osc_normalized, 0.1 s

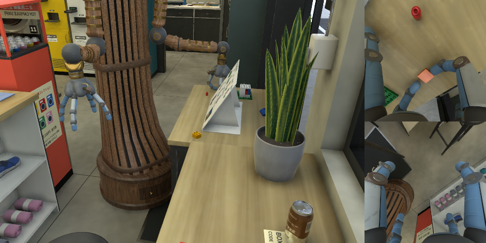R 444 -500 898, 12 0 -99, -70 -71 -8, 195, tips 0 -110 179, 109 0 179, 0 109 179, -109 0 179. L 325 478 763, 0 0 -100, -72 -69 0, 41, tips 0 30 163, 143 0 160, 0 -30 163, -146 0 157. Base. Camera 1656 -921 1487, -70 56 -45, 63 78 0

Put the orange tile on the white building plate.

[0.000, 0.000, 0.000, 0.000, 0.000, 0.000, -1.00, 0.000, 0.000, 0.000, 0.000, 0.000, 0.000, 0.000, 0.000, 0.000, 0.000, 0.000, 0.000, 0.000, 0.000, 0.000, 0.000, 0.000, 0.000, 0.58, 0.000, 0.000, 0.000, 0.000, 0.000, 0.000, 0.000, 0.000, 0.000, 0.000, 0.000, 0.000, 0.000, 0.000, 0.000]
